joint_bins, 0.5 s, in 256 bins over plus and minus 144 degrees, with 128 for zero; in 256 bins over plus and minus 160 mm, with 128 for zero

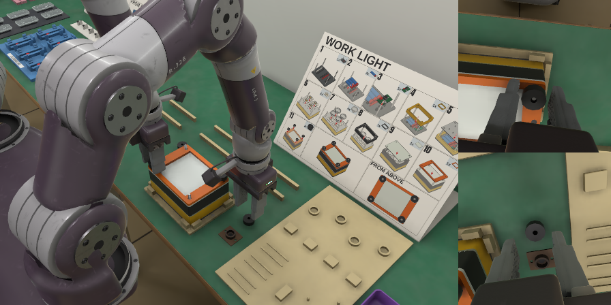R joints -9 28 36 98 1 18 6, 410 -133 856, 1 1 -100, 2 -100 -1, 38. L joints -25 13 37 116 1 14 -160, 314 72 895, 0 0 -100, 7 100 0, 34. Torso joints 721. Base. Camera -6 -555 1543, 48 56 -67, 76 -65 0

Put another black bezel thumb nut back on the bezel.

128 128 128 128 128 128 128 103 128 128 128 128 129 128 181 92 128 128 128 128
